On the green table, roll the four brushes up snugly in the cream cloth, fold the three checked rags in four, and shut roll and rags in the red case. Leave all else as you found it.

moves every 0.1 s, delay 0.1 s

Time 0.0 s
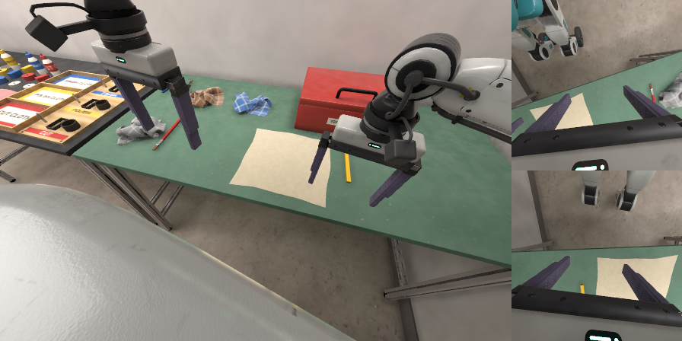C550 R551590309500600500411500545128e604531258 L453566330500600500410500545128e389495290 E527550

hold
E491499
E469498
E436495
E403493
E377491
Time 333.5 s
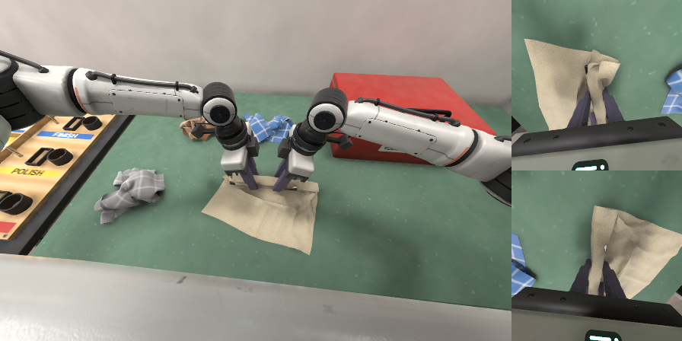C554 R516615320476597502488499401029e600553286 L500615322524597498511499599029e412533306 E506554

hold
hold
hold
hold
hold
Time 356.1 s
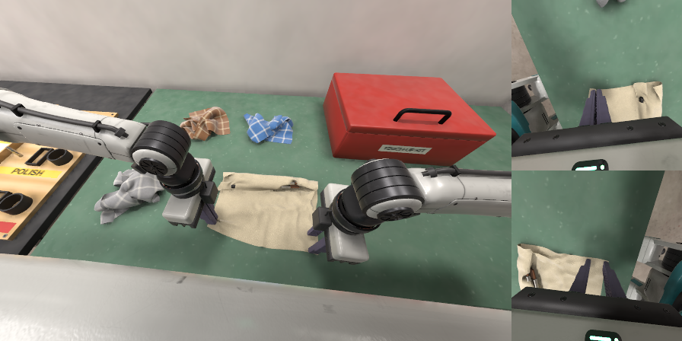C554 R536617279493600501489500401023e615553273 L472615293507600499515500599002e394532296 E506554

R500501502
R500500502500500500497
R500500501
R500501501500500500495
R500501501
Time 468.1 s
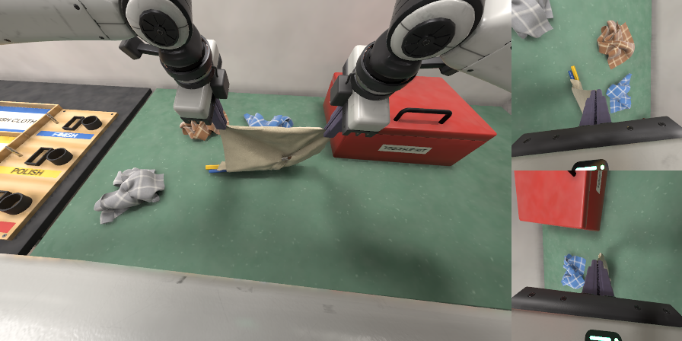C554 R544574332504591541490541409002e610532281 L479574340505591540510459591002e402513298 E506554

R501487515506500499500 L502488516506500500500e502493499
R501492510 L501493510504500499500
hold
hold
hold
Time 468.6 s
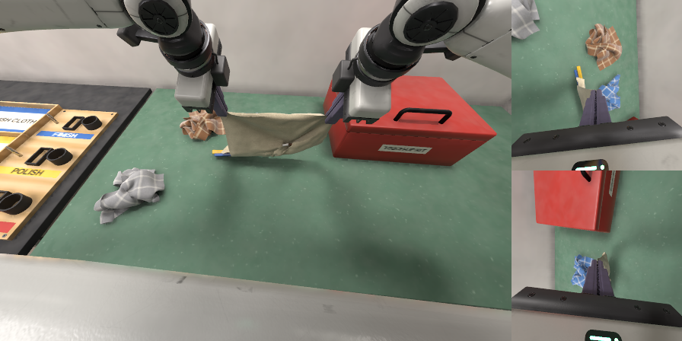C554 R545570338505588547490547412002e609530282 L480570345506588547510453587002e402511297 E506554

hold
L500500500
hold
hold
hold
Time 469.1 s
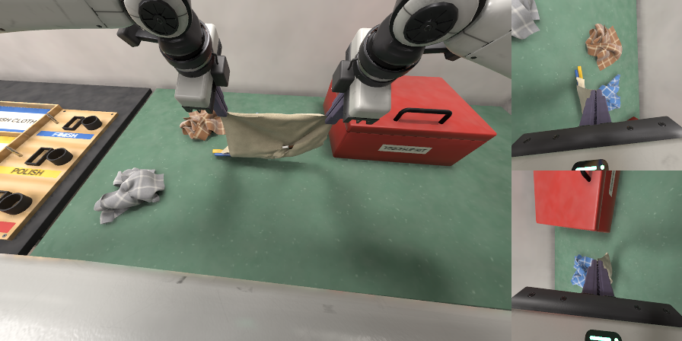C554 R545570338505588547490547412002e609531282 L480570345506588547510453588002e402511297 E506554

R500507500498500500500 L500507500497500501500
R500515500495500501500 L500514500495500501500
R500518500494500501500 L500517500494500501500
R500517499494500501500 L500517499494500501500
R500517497494500500500 L500517497494500501500
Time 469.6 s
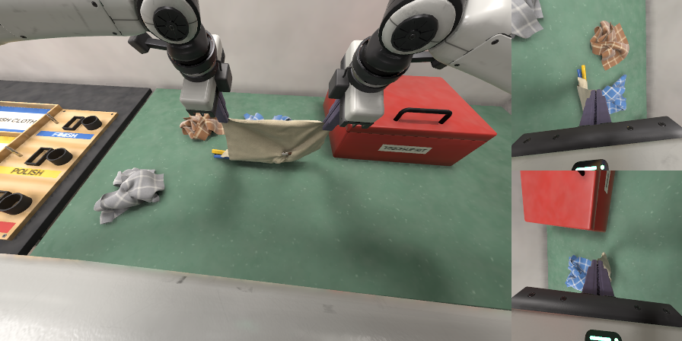C554 R545576338504592540490540409002e609533282 L480576345505592540510460591002e404513298 E506554

R500516496494500500500 L499517495494500501500
R499516491493500501500 L499517491493500501500
R498517486492500501500 L499516487491500501500
R498517483491501501500 L498516483491500501500
R497516481491500501500 L497516481491500501500
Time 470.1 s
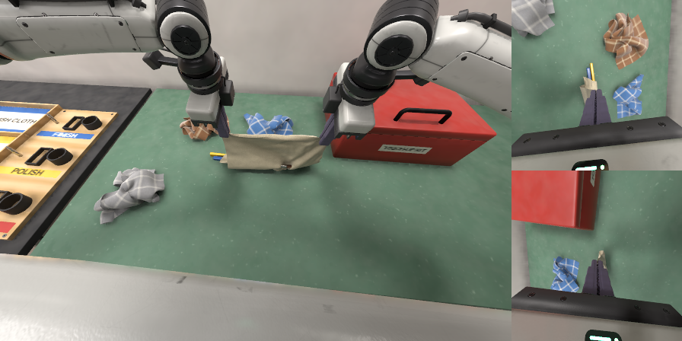C554 R544585333503596527489528404002e608537283 L479585340503596527511473596002e405517301 E506554

R497516481493500501500 L497516480493500501500e498503500
R498516481494500501500 L498516481494500501500
R499515481495500501500 L498515481495500501500
R498515481495500500500 L498515481495500500500
R498515481495500500500 L498515481495500500500
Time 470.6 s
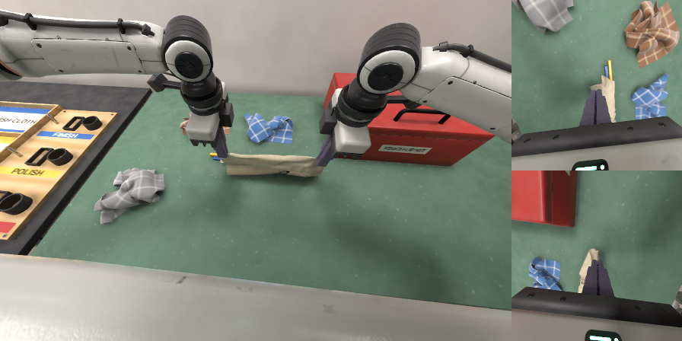C554 R543594322502599516489516402002e609541281 L478594330501599515512485598002e405520301 E506554

R497515481495500501500 L498515481495500501500
R498515481495500501500e502505497 L498515481495500501500
R498515482495500500500e502503498 L498515481495500500500
R498515482495500500500 L497515482495500500500
R498515481495500501500 L497515482495500501500
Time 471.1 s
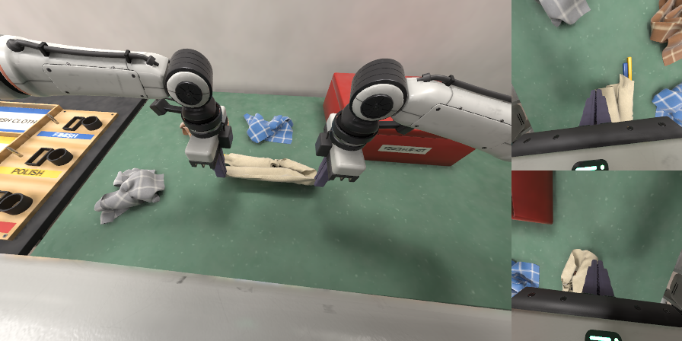C554 R542603312501600507489507401002e610544280 L477602319501600506511494599002e404524301 E506554

R498515481495500501500 L498515481495500501500
R498514482496500501500 L498514482496500500500
R498514483497500500500 L498514484497500500500
R498514485 L498513485e500503500
R498513486 L498513485
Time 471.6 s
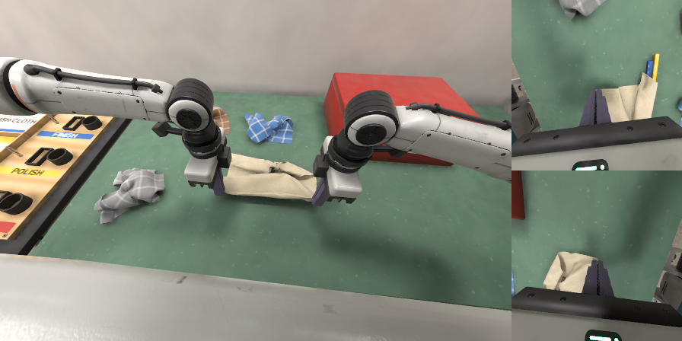C554 R541610302500600500488500401002e611549278 L476610310500600499511501599002e403529301 E506554

R498512487 L499512487
R499507492 L499508491500500500500
R500502498
R500500500
hold
hold
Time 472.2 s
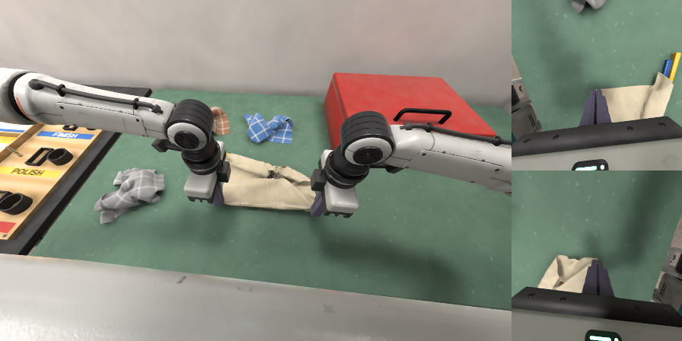C554 R540615298500600500489500401002e612552277 L475614305500600500511500599002e402530301 E506554

L500500500500500500511
hold
L500500500500500500524
L500498501
L499496501
L498492501
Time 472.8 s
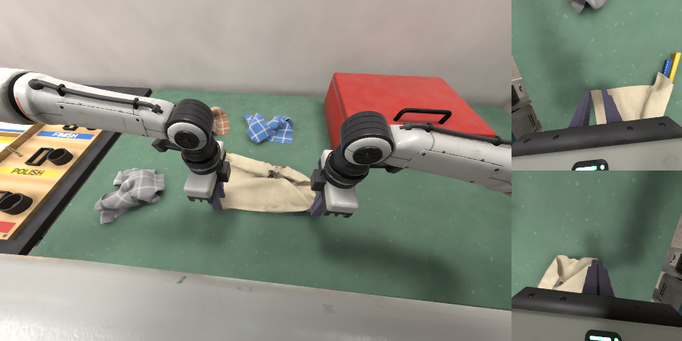C554 R540615298500600500489500401002e612552277 L475614305500600500511500599026e402530301 E506554

L498489501500500500503
L497487502
L496485503
L496485505
L495486508500500500503
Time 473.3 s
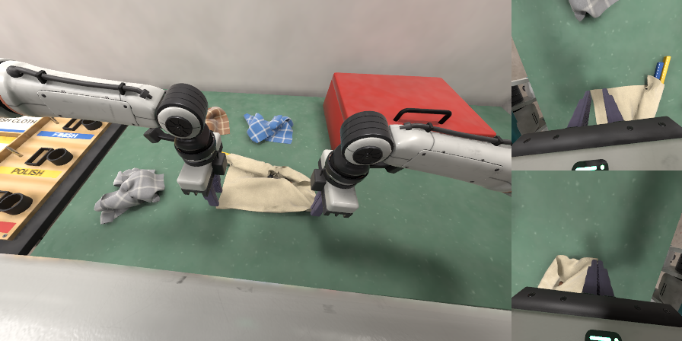C554 R540615298500600500489500401002e612552277 L474608306500600500511500599029e400527300 E506554

L494489514500500499500
L494491519500500498500
L492493523500500498500
L491494525500500498504
L492495525500500498500e494498496
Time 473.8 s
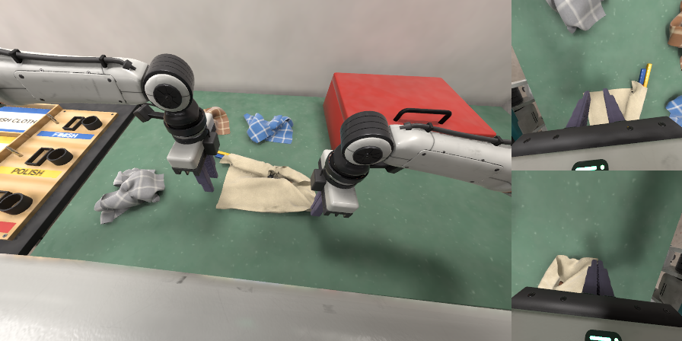C554 R540615298500600500489500401002e612552277 L470602315502600500511500599032e396526297 E506554

L492495526500500498500e496497497
L492494526500500498500
L491494526500500498504
L491495526500500498500
L492495524500500498500
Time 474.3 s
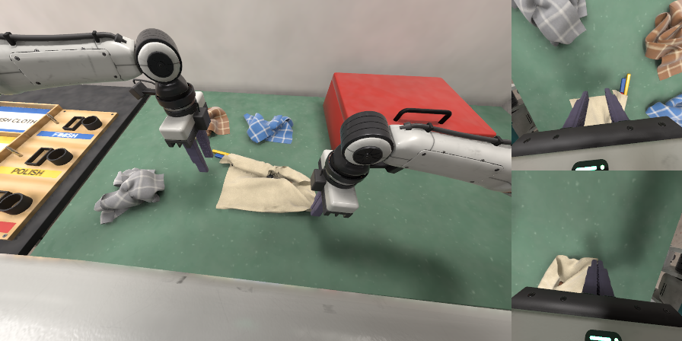C554 R540615298500600500489500401002e612552277 L466599329506600499512500599040e395525296 E506554

L496497515
L499499505
hold
hold
hold
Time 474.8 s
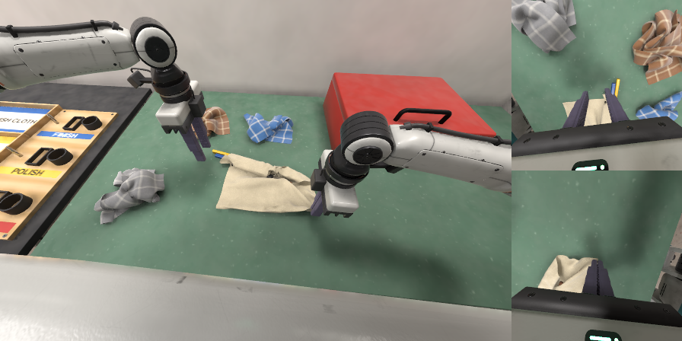C554 R540615298500600500489500401002e612551277 L464597336508600499512500599040e395526296 E506554

hold
L502504507501503501503
L505507513501506502505
L506509515500508502500
L505509515501508502508
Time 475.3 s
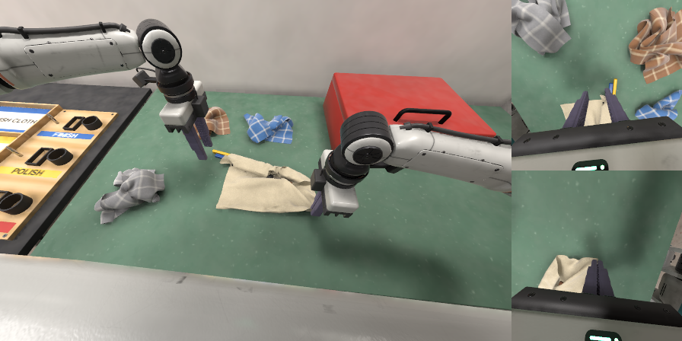C554 R540615298500600500489500401002e612552277 L465599338507600499516500599040e397527298 E506554

L505509515501508503500
L505508515501508503500e515499508
L505509514502508503500
L504509512502507502500
L503510508501504501500
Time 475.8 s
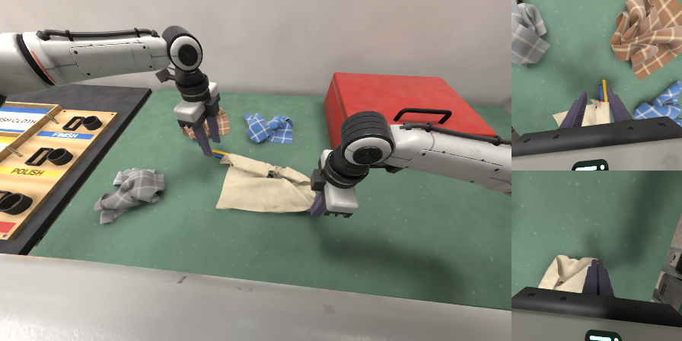C554 R540615298500600500489500401002e612551277 L467604347501600500531500595048e406528303 E506554

L502511506500501500503
L501512504500500500500
L500511502
L500507501
hold
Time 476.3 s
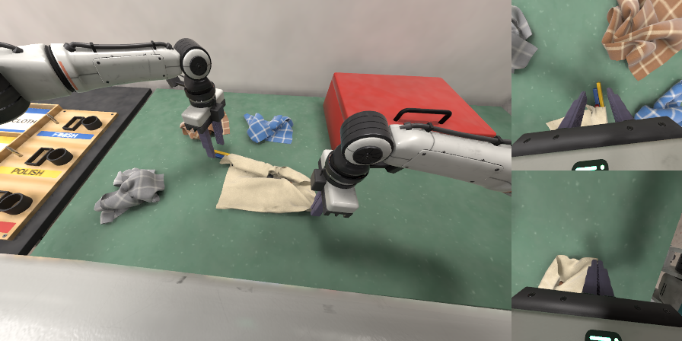C554 R540615298500600500489500401002e612551277 L468610349500600500535500594051e409531304 E506554

hold
hold
L500500500
hold
hold
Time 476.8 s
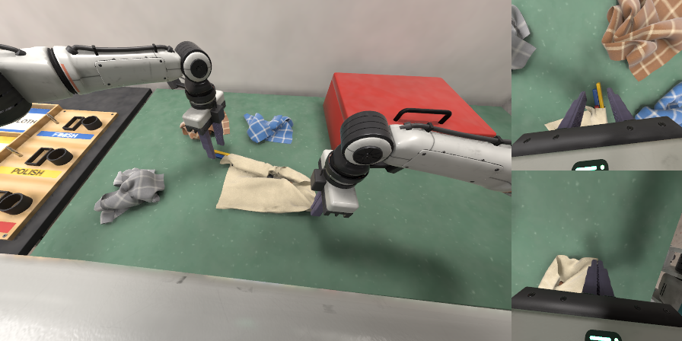C554 R540615298500600500489500401002e612552277 L468610350500600500535500594051e409531304 E506554

hold
hold
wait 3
L500501500500500500497
L501503500
L501505500
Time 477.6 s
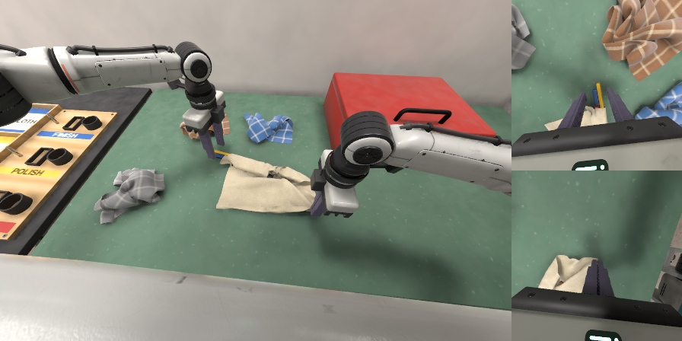C554 R540615298500600500489500401002e612552277 L468611350501600500535500594051e409531304 E506554

L501505500
L501505501
L501506501
L501506500500500500496
L502506500
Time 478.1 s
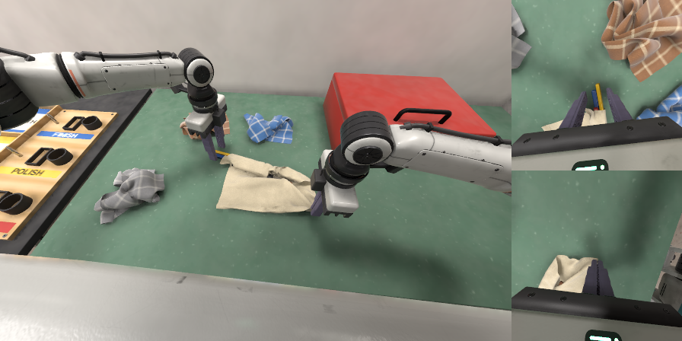C554 R540615298500600500489500401002e612551277 L469614350500600500535500594044e410533305 E506554

L502506500
L501505500
L500503500500500501500
hold
hold
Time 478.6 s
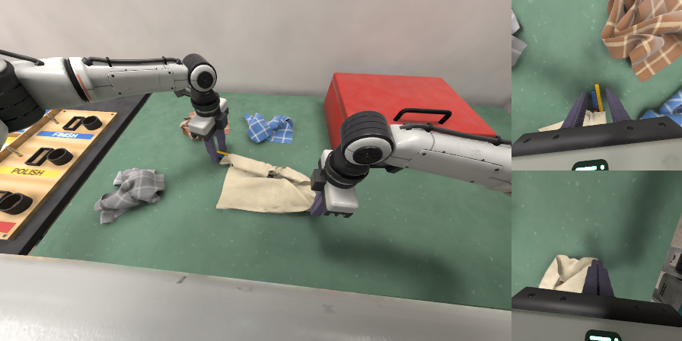C554 R540615298500600500489500401002e612552277 L470616350500600500535500594044e411534305 E506554

hold
hold
L500500500500500500494
hold
hold
hold
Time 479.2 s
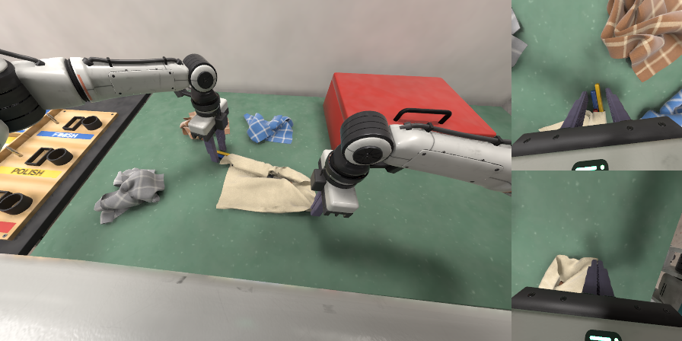C554 R540615298500600500489500401002e612552277 L469616350500600500534500594044e411534305 E506554

hold
L500500500500500500494
hold
L500500500500500500494
hold
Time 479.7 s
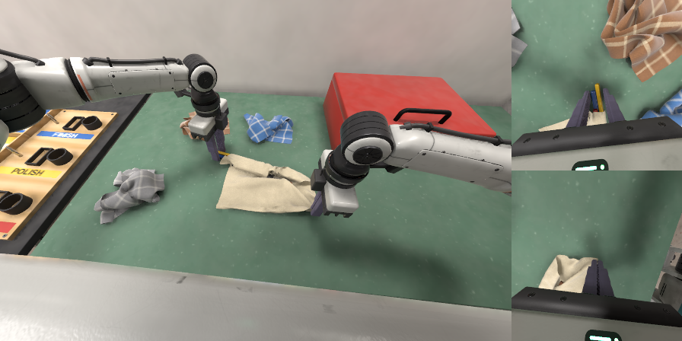C554 R540615298500600500489500401002e612552277 L469616350500600500534500594032e411534305 E506554

L500500500500500500494
hold
L500500500500500500494
hold
hold
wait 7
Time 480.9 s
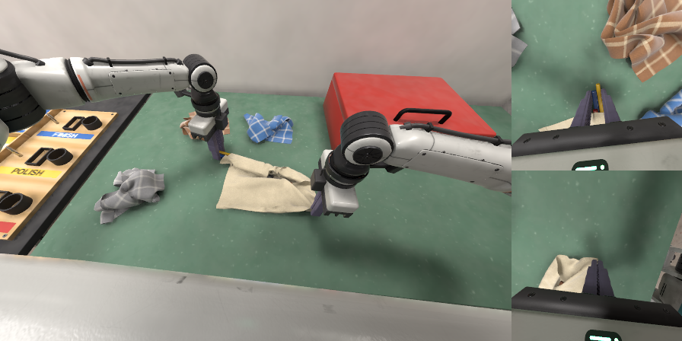C554 R540615298500600500489500401002e612552277 L469616350500600500534500594022e411534305 E506554

hold
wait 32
L498499501
L496498502500501499500
L495497502
L495497502
